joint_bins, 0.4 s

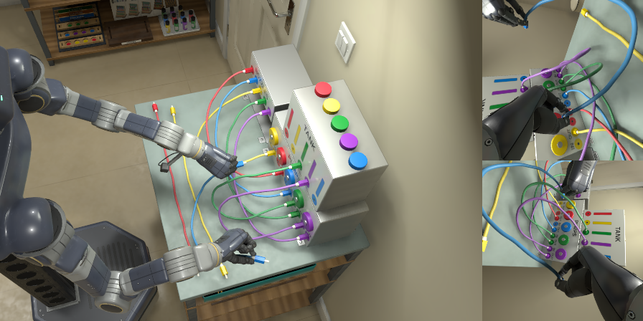R joints 39 29 -15 112 35 -85 -80, 535 -328 1045, 62 -41 -67, 55 83 0, 0, tips 15 36 125, 16 56 126, 7 45 62, -10 43 56, -21 42 51. L joints 8 39 -52 93 9 -65 -34, 580 -21 977, 68 26 -69, -35 94 1, 0, tips 15 -39 125, 23 -55 127, 6 -45 63, -10 -43 56, -22 -42 51. Torso joints 609. Base. Camera 331 -653 2194, 20 46 -87, 95 -30 6

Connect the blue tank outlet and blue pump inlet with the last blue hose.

137 160 136 85 183 110 81 1 128 129 128 128 127 128 128 128 129 127 128 129 128 128 129 125 156 120 66 211 181 59 0 128 128 128 128 128 128 128 128 128 128 128 128 128 128 128 127 128 128 128
